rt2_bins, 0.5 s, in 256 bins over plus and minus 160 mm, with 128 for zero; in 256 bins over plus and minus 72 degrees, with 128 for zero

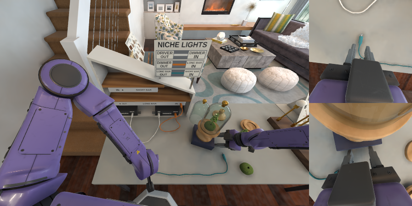R 473 -317 32, 30 45 -84, 95 -20 24, 48. L 306 65 62, 35 4 -94, 13 -99 1, 29. Base. Camera 129 10 674, 68 9 -73, 14 -99 0

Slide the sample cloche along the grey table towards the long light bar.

0 140 169 128 128 128 141 124 128 128 128 128 128 128 176 128 128 128
